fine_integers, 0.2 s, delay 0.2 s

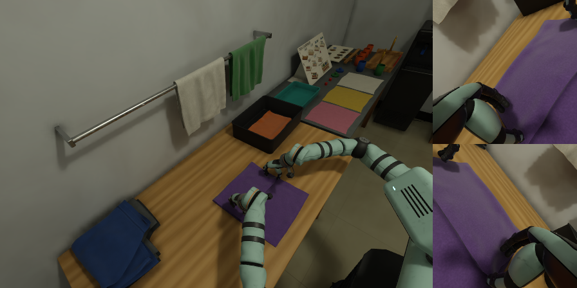R 678 -128 813, -4 0 -100, 99 13 -4, 40, tips 13 13 105, 17 66 106, 4 65 106. L 692 112 821, -3 1 -100, -99 15 3, 41, tips 13 -12 105, 18 -66 105, 4 -66 105. Base. Camera 390 486 1644, 53 -51 -68, -74 -66 -9
67823,-12778,81302,-20499,-23475,405,4042,1265,1263,10454,1749,6598,10567,352,6532,10558,69153,11186,82107,20392,-23658,-430,4130,1296,-1215,10464,1785,-6640,10523,362,-6570,10541,0,0,0

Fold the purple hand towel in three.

67620,-12730,81622,-20494,-23484,410,3971,1261,1261,10461,1784,6576,10568,338,6549,10567,68891,11262,82199,20383,-23657,-430,3979,1287,-1256,10466,1783,-6557,10516,341,-6581,10518,-2,10,1
